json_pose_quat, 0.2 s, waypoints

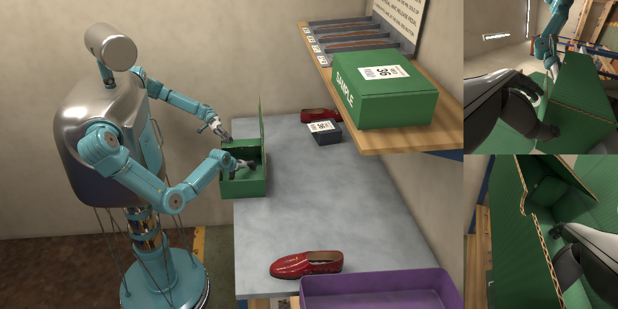R 446 83 847, 2 2 -100, 72 70 2, 96, tips 15 -37 105, 21 129 107, 4 130 108. L 409 243 950, 65 -46 -60, -1 79 -62, 65, tips 15 -7 124, 22 -87 126, 4 -86 125. Base. Camera 485 -1147 1901, -4 80 -60, 100 -1 -8
{"right": {"position": [0.446, 0.083, 0.847], "rotation": [0.004, 0.389, 0.921, 0.011], "gripper": 0.096, "thumb": [0.015, -0.037, 0.105], "index": [0.021, 0.129, 0.107], "middle": [0.004, 0.130, 0.108]}, "left": {"position": [0.409, 0.243, 0.950], "rotation": [0.329, -0.116, 0.886, -0.305], "gripper": 0.065, "thumb": [0.015, -0.007, 0.124], "index": [0.022, -0.087, 0.126], "middle": [0.004, -0.086, 0.125]}, "base": [0.000, 0.000, 0.000]}

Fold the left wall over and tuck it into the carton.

{"right": {"position": [0.444, 0.081, 0.838], "rotation": [0.001, 0.389, 0.921, 0.005], "thumb": [0.016, -0.030, 0.110], "middle": [0.005, 0.123, 0.112]}, "left": {"position": [0.411, 0.237, 0.947], "rotation": [0.282, -0.079, 0.921, -0.257]}}
